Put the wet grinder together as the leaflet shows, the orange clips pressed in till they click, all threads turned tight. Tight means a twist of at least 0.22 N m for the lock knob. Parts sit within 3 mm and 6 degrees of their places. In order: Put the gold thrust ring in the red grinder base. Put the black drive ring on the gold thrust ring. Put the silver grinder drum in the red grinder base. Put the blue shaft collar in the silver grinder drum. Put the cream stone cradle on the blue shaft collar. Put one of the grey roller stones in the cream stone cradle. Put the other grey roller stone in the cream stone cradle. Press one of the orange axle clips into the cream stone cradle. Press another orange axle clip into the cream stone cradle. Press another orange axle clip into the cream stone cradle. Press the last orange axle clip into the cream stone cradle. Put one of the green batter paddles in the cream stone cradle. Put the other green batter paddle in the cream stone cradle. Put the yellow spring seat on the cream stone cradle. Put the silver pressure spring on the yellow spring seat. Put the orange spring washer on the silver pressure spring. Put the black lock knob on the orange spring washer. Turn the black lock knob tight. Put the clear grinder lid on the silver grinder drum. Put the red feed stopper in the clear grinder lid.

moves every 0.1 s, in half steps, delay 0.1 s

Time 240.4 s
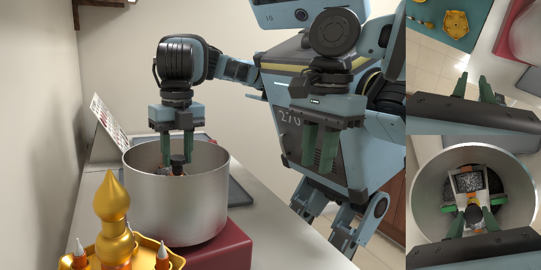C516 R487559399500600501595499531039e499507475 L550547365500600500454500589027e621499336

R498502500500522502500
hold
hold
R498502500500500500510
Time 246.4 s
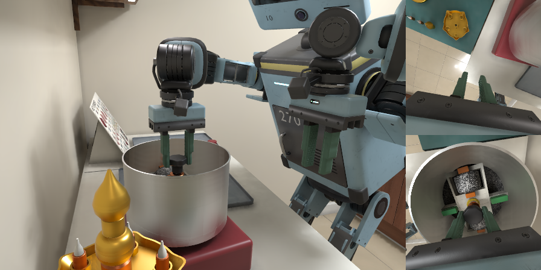C516 R487560399501600500402501481039e499511475 L550547365500600500454500589027e621499336

R498498502500610500500
R498498502500610500500e500494500
R498498502500612500500
R498498502500612500500e502494502
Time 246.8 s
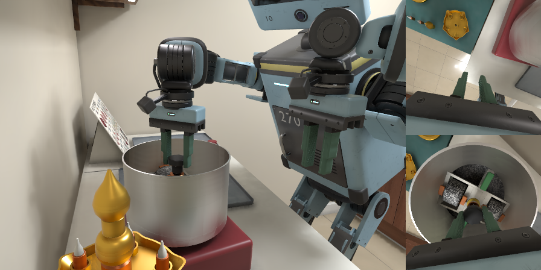C516 R487560399500600500414500551039e499510475 L550547365500600500454500589027e621500336

R498498502498610498500
R498498502498610498500e499492504
R498498502498612498500
R498498502498612498500
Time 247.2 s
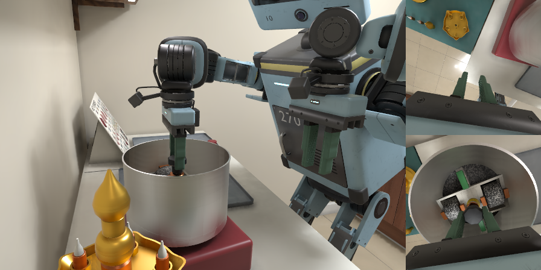C516 R487560399500600501481499598039e499509475 L550547365500600500454500589027e621500336

R498498502498610500500e499490506
R498498502498610500500
R498498502498612500500
R498498502498612500500
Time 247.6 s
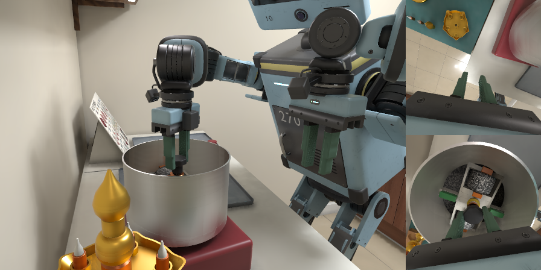C516 R487560399500600501560499580039e499508475 L550547365500600500454500589027e621499336

R498498502498610502500e497492504
R498498502498586502500
R498498502500542502500
hold
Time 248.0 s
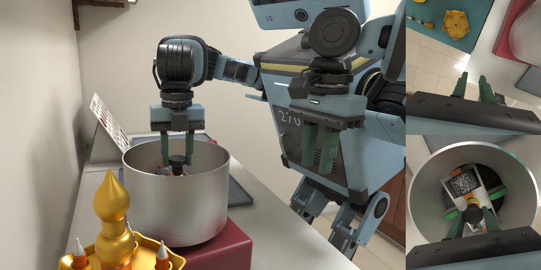C516 R487560399501600500599499513039e499507475 L550547365500600500454500589027e621499336

hold
R498498502500500502510
hold
hold
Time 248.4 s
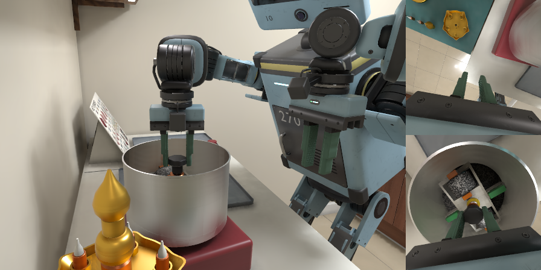C516 R487560399500600500599500511040e499507475 L550547365500600500454500589027e621499336

hold
R500500498500492500500
R500500498500454500500
R500500500500412500500e501498496
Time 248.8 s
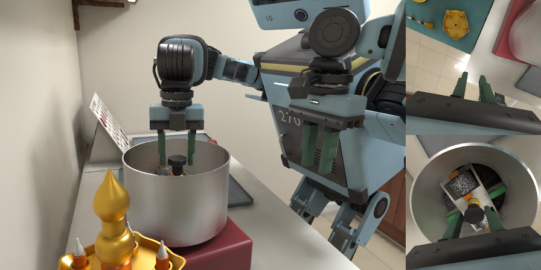C516 R487559400500600500598500518049e499508476 L550547365500600500454500589027e621499336

R500500500502394502500
R500498500500390502500
R502500500500390500500
R500500500502390500500e502504500
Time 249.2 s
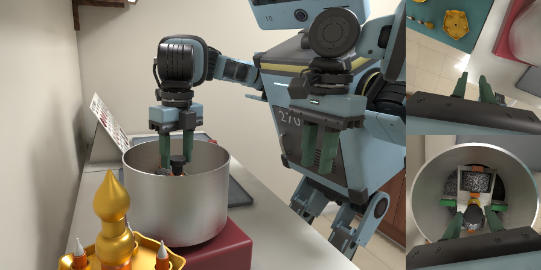C516 R487559399500600500556500583049e499508476 L550547365500600500454500589027e621500336

R500502500502390502500
R500500500500390502500
R500500500500390500500e500500500
R500500500500390500500
